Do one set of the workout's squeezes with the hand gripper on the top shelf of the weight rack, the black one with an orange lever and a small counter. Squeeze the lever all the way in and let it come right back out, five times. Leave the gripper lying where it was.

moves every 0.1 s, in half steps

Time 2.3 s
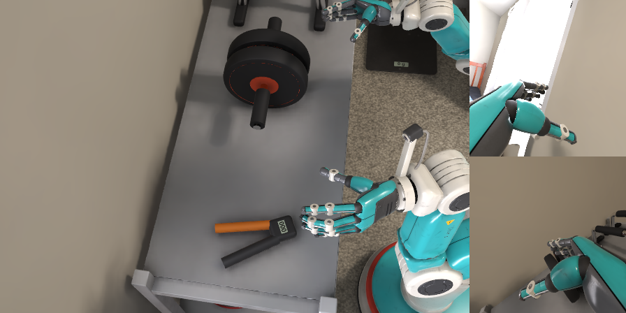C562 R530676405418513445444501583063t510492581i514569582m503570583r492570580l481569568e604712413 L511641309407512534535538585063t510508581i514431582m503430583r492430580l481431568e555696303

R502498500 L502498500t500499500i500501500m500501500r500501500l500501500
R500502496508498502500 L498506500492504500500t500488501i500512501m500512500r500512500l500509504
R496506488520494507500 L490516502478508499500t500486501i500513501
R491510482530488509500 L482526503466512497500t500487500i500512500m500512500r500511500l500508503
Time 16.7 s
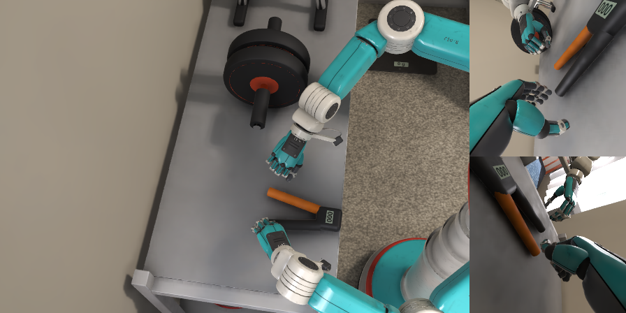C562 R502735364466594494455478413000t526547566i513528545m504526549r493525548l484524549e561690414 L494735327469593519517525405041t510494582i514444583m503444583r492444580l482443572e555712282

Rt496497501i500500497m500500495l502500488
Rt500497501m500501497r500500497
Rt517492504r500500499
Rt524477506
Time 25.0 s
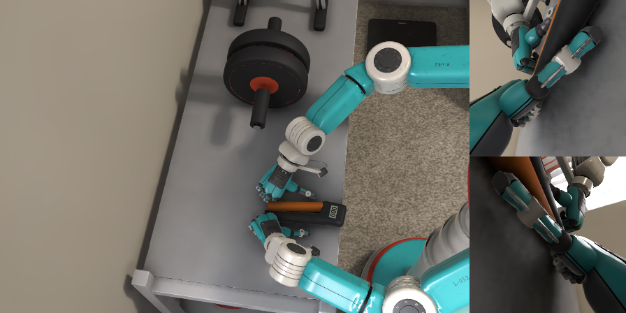C562 R495749354465593493455477414012t581503522i513525536m504526541r494525539l486524537e556703400 L491749339469593520517527405009t581495527i514476534m504475538r494476539l486476537e552719293

L508500516
hold
hold
hold
L508500516i500500502m500499501
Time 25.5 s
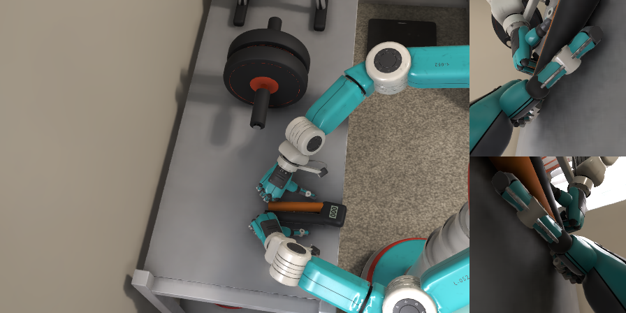C562 R495749354465594493455477414012t581503522i513525536m504526541r494525539l486524537e556703400 L491749339469593520517527405009t581495527i514476533m504476538r494476539l486476537e551719293

R502500486 L507500518
hold
R502498486 L508502516
hold
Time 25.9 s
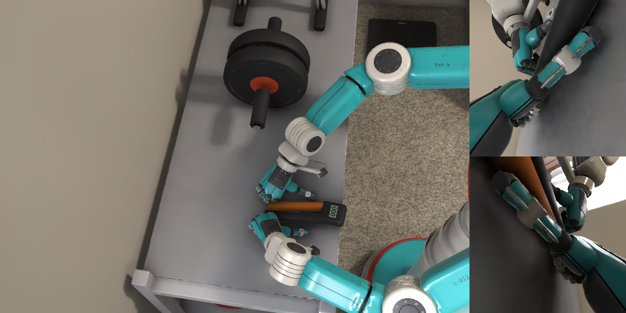C562 R495749354465594493455477414012t581503522i513525535m504526541r494525539l486524537e556703400 L491749339469593521517527405009t581495527i514476533m504475538r494476539l486476537e551719293

Li500500501
hold
hold
R502498484 L507502518
hold
Lm500500501
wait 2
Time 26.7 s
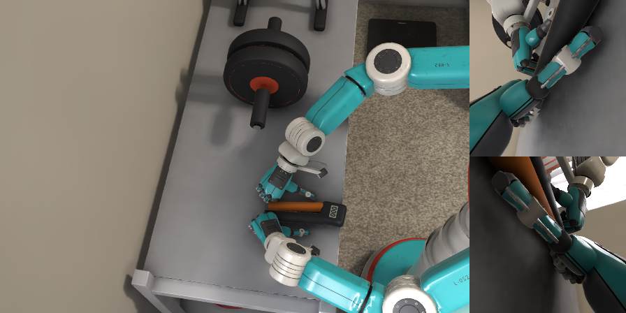C562 R495749354465593493455476414012t581503522i513525535m504526541r494525539l486524537e556703400 L491749339469593521517527405009t581495527i514476533m504476538r494476539l486476537e551719293

R504498492 L508502512
R506498498 L506502506
R510498512 L502500490
R511500524 L499500476
